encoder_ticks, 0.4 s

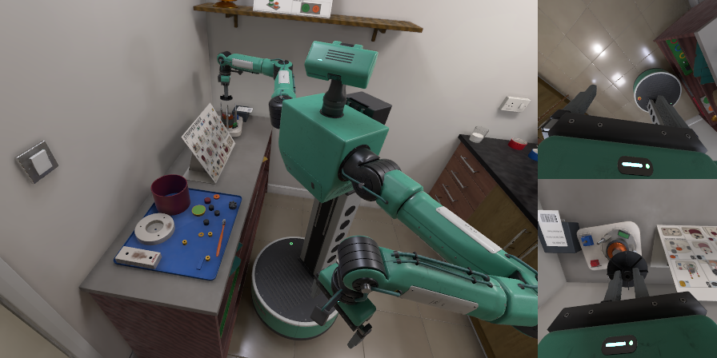R joints 79 127 -84 71 -83 90 -28, 39 -900 282, 0 0 -100, 48 88 0, 21. L joints 4 88 12 126 98 -103 37, 389 448 314, 0 0 -100, 0 -100 0, 110. Torso joints 662. Base. Camera 675 564 900, -44 -64 -63, -85 52 7
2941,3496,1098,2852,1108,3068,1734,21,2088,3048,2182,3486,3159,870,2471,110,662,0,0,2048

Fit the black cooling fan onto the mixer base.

2980,3460,1016,2759,1106,3018,1715,0,2088,3046,2182,3486,3157,869,2471,110,663,0,0,2048
